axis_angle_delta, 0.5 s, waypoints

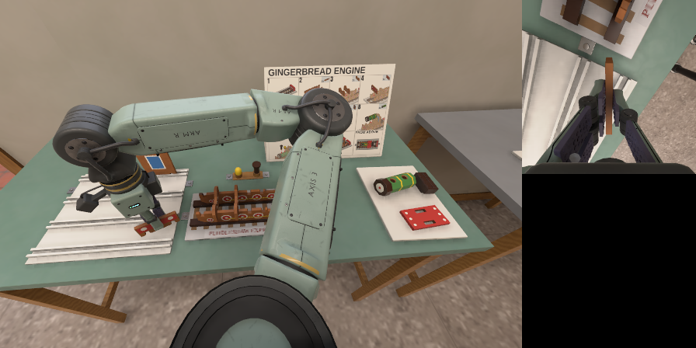R 490 219 76, 0 1 -100, -91 -41 0, 8. Base. Head -5 48. Camera 235 -7 500, 67 -6 -74, -8 -100 0

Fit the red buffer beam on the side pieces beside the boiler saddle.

position: 2.6 -4.6 2.0; rotation: -0.02 0.00 1.00 34.1; gripper: 0.9
base: 0.0 0.0 0.0
